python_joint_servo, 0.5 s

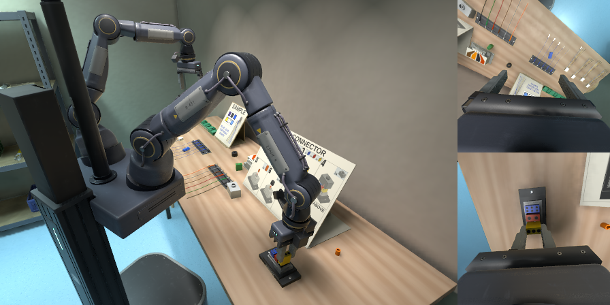R joints 71 35 -18 91 11 43 26, 109 -629 73, -2 12 -99, 88 -46 -7, 29. L joints -26 36 -1 71 -18 82 29, 510 62 369, 0 0 -100, 0 100 0, 110. Torso joints 559. Base. Camera -399 -830 669, 71 54 -46, 59 -81 -4
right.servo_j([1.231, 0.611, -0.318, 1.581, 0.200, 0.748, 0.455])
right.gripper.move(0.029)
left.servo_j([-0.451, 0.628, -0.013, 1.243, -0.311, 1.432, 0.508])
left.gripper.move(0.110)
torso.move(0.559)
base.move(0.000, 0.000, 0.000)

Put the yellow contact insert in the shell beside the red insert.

right.servo_j([1.236, 0.598, -0.308, 1.629, 0.214, 0.664, 0.439])
right.gripper.move(0.000)
